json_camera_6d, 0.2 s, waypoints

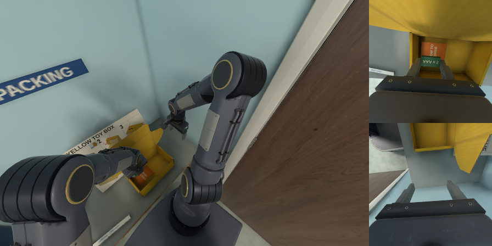R -41 57 750, -6 61 79, -75 -55 37, 85. L -248 257 708, -13 56 82, 66 -57 49, 49. Base. Camera 827, 0 -66 -75
{"right": {"position": [-0.041, 0.057, 0.750], "rotation": [-0.661, 0.568, -0.490, -0.748, -0.553, 0.367], "gripper": 0.085}, "left": {"position": [-0.248, 0.257, 0.708], "rotation": [-0.738, -0.608, 0.293, 0.662, -0.566, 0.492], "gripper": 0.049}, "base": [0.000, 0.000, 0.000]}

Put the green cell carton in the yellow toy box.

{"right": {"position": [-0.041, 0.057, 0.750], "rotation": [-0.664, 0.566, -0.489, -0.745, -0.553, 0.372], "gripper": 0.085}, "left": {"position": [-0.245, 0.282, 0.734], "rotation": [-0.749, -0.599, 0.285, 0.650, -0.577, 0.495], "gripper": 0.040}, "base": [0.000, 0.000, 0.000]}
